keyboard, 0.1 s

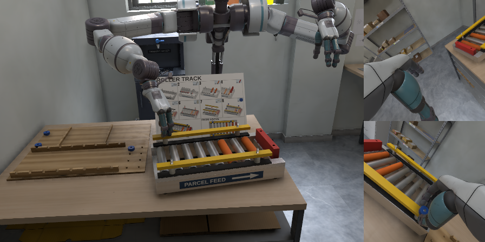R -93 528 1071, 4 100 -3, 32 -4 -95, 24, tips 21 36 154, 34 80 154, 9 80 155. L 601 332 1311, 0 100 0, -4 0 100, 119, tips 21 14 152, 30 -130 154, 6 -130 154. Base. Camera 1512, -2 42 91, 100 5 0

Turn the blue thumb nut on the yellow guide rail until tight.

R> x1 thumb 0 2 0 middle 1 -1 0
